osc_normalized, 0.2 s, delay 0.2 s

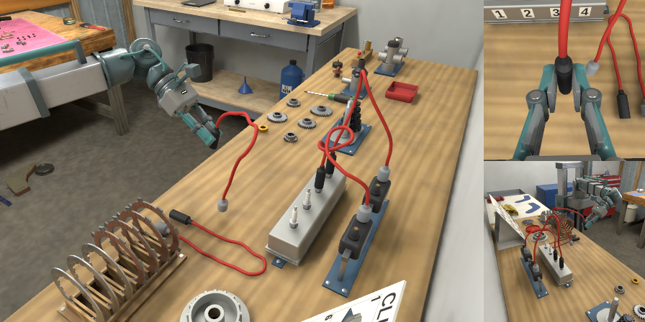R 606 -504 1024, -14 -77 -62, -99 17 1, 15. Base. Camera -3 -822 1438, 76 30 -58, 37 -93 0

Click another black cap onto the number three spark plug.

[-0.057, -0.295, -0.017, -0.095, 0.009, 0.004, 1.00, 0.000, 0.000, 0.000]
